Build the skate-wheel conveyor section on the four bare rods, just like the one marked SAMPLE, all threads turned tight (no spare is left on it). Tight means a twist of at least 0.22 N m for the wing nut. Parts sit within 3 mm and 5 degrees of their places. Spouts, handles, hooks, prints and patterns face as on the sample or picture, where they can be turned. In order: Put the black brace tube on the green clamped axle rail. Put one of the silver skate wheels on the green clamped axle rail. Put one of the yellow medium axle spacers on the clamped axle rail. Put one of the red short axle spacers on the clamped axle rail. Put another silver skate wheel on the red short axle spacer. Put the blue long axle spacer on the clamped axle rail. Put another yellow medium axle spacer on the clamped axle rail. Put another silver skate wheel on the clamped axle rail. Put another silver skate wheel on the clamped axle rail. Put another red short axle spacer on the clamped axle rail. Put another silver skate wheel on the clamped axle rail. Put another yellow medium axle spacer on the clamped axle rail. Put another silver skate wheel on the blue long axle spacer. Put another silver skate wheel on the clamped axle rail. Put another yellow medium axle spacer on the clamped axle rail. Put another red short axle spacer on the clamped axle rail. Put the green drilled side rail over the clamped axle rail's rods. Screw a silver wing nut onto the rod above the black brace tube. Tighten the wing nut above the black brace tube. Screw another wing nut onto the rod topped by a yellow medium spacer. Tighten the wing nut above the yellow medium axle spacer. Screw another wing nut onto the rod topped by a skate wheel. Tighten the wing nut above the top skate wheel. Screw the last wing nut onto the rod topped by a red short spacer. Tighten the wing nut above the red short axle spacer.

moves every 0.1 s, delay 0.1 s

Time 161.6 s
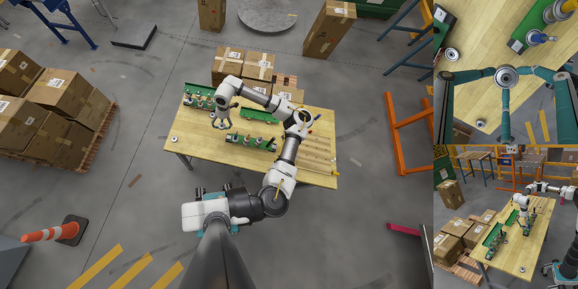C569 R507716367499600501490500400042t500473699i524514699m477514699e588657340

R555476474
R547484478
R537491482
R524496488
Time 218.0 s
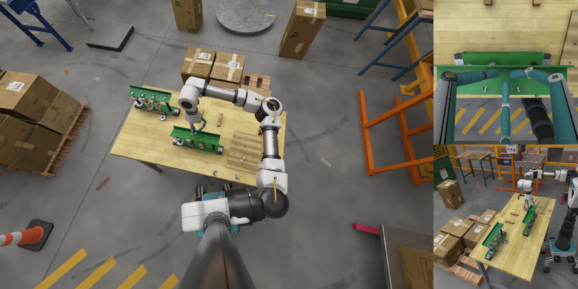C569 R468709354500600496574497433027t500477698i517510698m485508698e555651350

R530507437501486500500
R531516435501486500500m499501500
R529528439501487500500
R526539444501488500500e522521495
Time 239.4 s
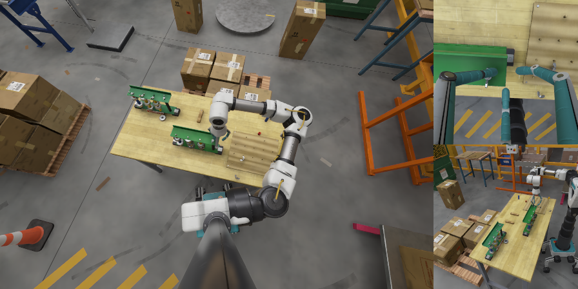C569 R499715342500600500577500436041t500476699i524514700m475514699e586654341

R509499487t500494501e514498493
R508499480t500495501
R501499476t500499500
R492499476t500501500
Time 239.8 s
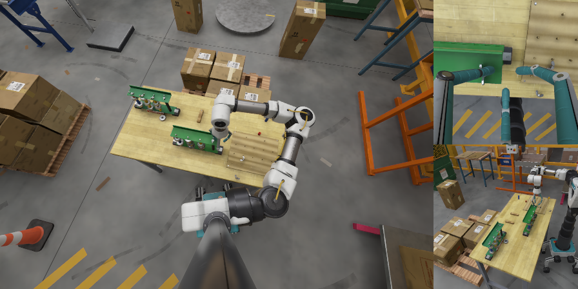C569 R501715338500600500577500436045t500470700i524514700m475514699e588653340

R483499480t500502500
R477500488
R475500497
R476500506t500499500
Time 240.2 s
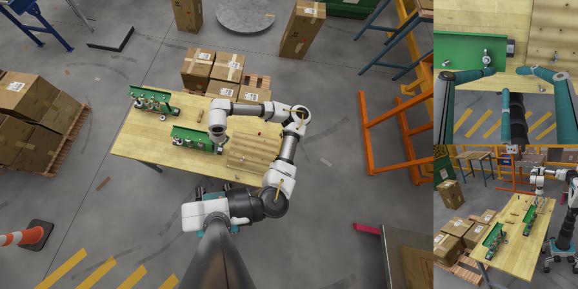C569 R497715333500600500577500436043t500474700i524514700m475514699e584653342

R480499514t500497500
R488499520t500496500
R497499523t500495501
R507499522t500495501
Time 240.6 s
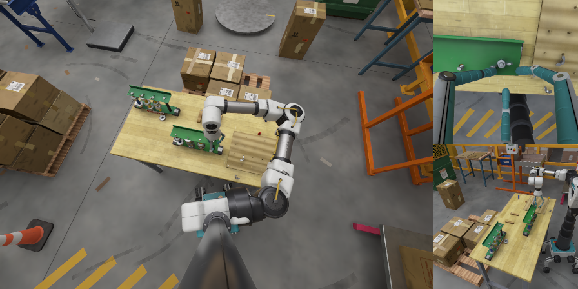C569 R492715337500600500577500436042t500474699i524514700m475514699e578653345

R515500517t500495501
R520500508
R521500501
hold
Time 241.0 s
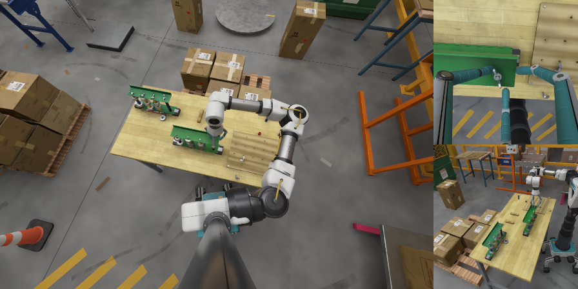C569 R495715342500600500577500436046t500469700i524514700m475514699e582654343

R509497497t500502500
R503492497t500504499
R495486498t500505499
R480483500t500507499
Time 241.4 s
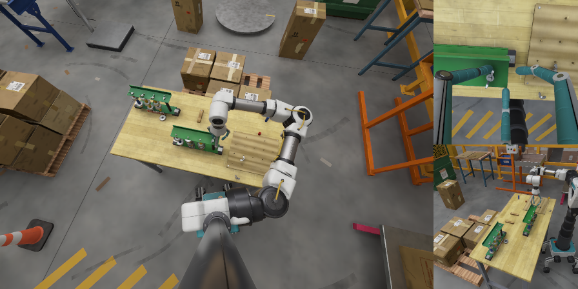C569 R499714342500600500577500436047t500466700i524514700m475514699e586654341

R471484502t500507499
R474489502
Rt500499500
R493497499
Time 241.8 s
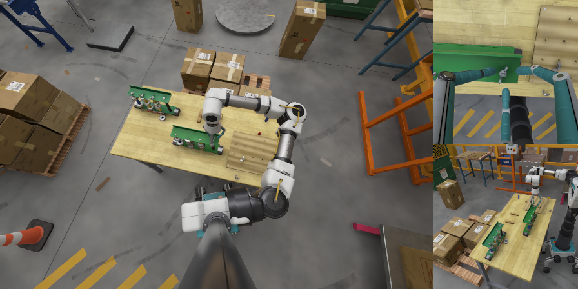C569 R492710343500600500577500436043t500473699i524514700m475514699e579651344

hold
hold
R499499499500478500500t500501500i499499500m501499500
R499499499500456500500t500507500i494496500m506496500e502501499
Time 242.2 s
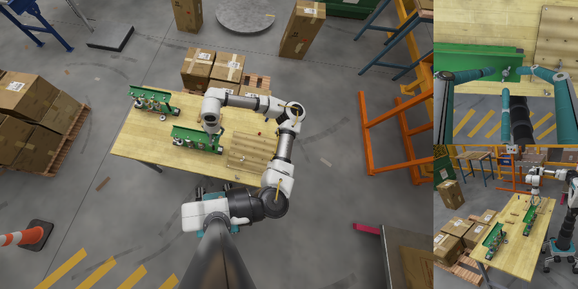C569 R491709343500600500577500436044t500472699i524514700m475514699e578651345

R499500498500436500500t500503500i499499500m501499500
R499500499500429500500t500508498i490494497m510494497
R499500499500426500500t500502500i498499500m502499500
R499499499500425500500t500503501i497498501m503499501
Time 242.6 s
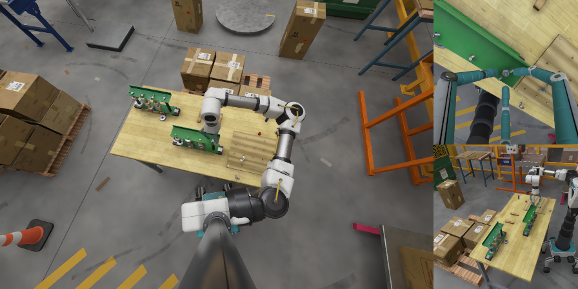C569 R491709343500600500600500494028t500479698i517510698m482510698e578651345

R499499498500425500500t500502501i499499501m501500501
R499499498500425500500t500504499i495497499m505497499e502502499
R499500498500424500500t500515495i481489493m519489493
R499500499500424500500t500502499i497498499m502498499
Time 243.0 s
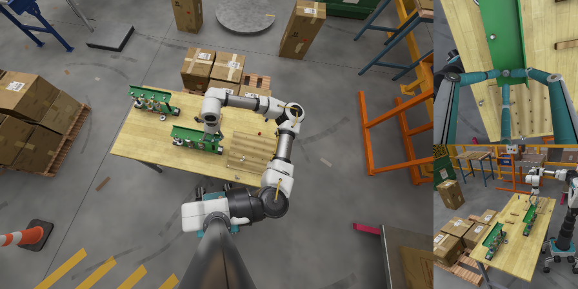C569 R491709343500600500573500568020t500483699i514508699m486508698e578653345

R499500499500424500500t500508498i490495497m509495497
R499499499501425500500t500492503i510506504m491506504
R499499499501425500500
R499499499501425500500
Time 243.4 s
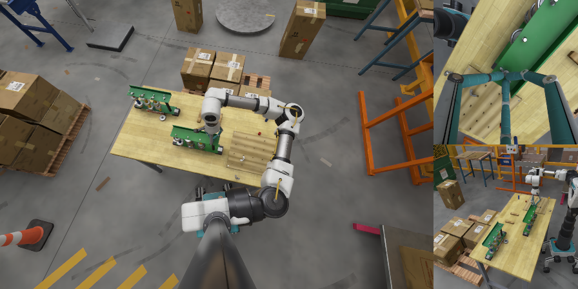C569 R491710343500600500511500599004t500489697i506503697m493504696e578654345

R499500499500425499500e503499499
R499500499500428499500
R499504498500447499500
R499509498500469500500
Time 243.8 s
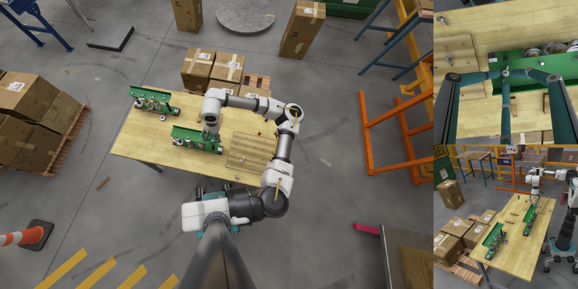C569 R491710343500600500430500571022t500482699i515508700m485509699e578654345

R499512498500487500500
R499512499
R499509499
R499506499500503500500
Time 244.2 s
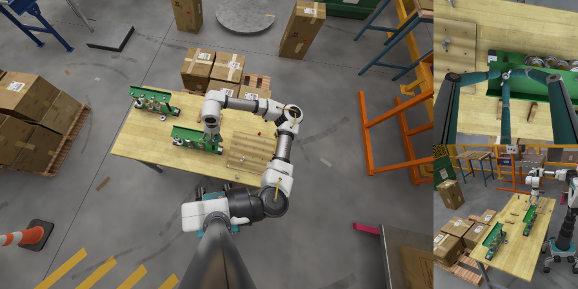C569 R491714343500600500418500557022t500482699i515508700m485509699e578656345

R499503499500521500500
R499501499500542500500
R499500499500560500500
R499499498500568500500
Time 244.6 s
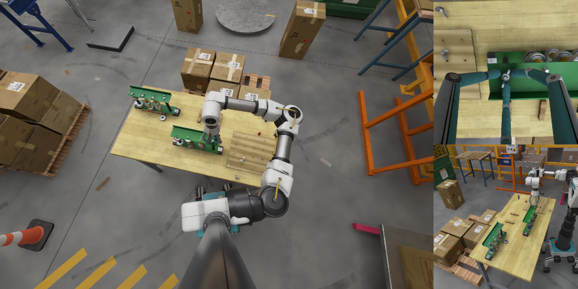C569 R491716343500600500435500576022t500482699i515508700m486510699e578657344

R499499498500571500500m499497500
R500499498500572500500m498496500
R500499498500572500500m498495500
R499499498500572500500m498494500
